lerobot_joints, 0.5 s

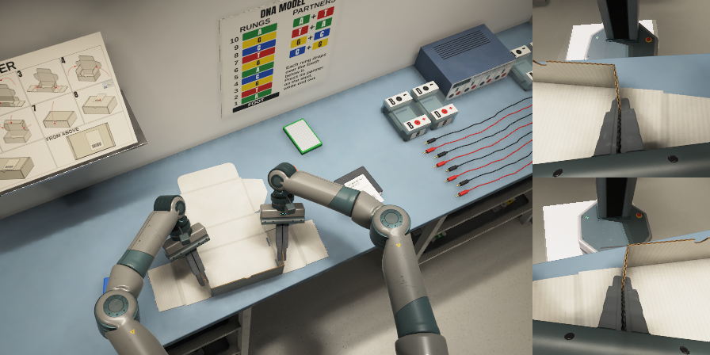R joints 87 19 -96 63 123 -101 -121, 604 -97 37, -58 16 -80, 25 97 1, 2. L joints 87 24 -96 65 121 -103 -123, 603 152 36, -58 -17 -80, -26 97 -1, 2. Torso joints 622. Base. Camera -51 261 1685, 48 -21 -85, -32 -94 5
{"right_j1.pos": 87.0, "right_j2.pos": 18.7, "right_j3.pos": -96.2, "right_j4.pos": 62.5, "right_j5.pos": 122.5, "right_j6.pos": -101.3, "right_j7.pos": -120.5, "right_grip.pos": 2, "left_j1.pos": 86.9, "left_j2.pos": 24.5, "left_j3.pos": -96.0, "left_j4.pos": 65.0, "left_j5.pos": 121.4, "left_j6.pos": -102.6, "left_j7.pos": -123.1, "left_grip.pos": 2, "t1.pos": 621.6, "forward.pos": 0.0, "left.pos": 0.0, "turn_left.pos": 0.0}

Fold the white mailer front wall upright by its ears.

{"right_j1.pos": 86.8, "right_j2.pos": 31.4, "right_j3.pos": -95.3, "right_j4.pos": 77.8, "right_j5.pos": 125.2, "right_j6.pos": -85.3, "right_j7.pos": -96.1, "right_grip.pos": 0, "left_j1.pos": 86.7, "left_j2.pos": 36.6, "left_j3.pos": -95.0, "left_j4.pos": 78.3, "left_j5.pos": 124.6, "left_j6.pos": -87.9, "left_j7.pos": -99.3, "left_grip.pos": 0, "t1.pos": 621.2, "forward.pos": 0.2, "left.pos": 0.0, "turn_left.pos": 0.0}
